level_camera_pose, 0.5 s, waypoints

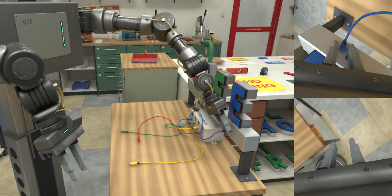R -166 384 467, 39 91 -12, -31 0 -95, 28. L 327 479 844, 43 82 -38, -11 47 88, 23. Base. Camera 637, 0 38 93, 100 0 0
R459596367539591488469500405028 L582620461543582462489547588023 B500500500

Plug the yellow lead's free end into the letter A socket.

L576616463546582465483546587028
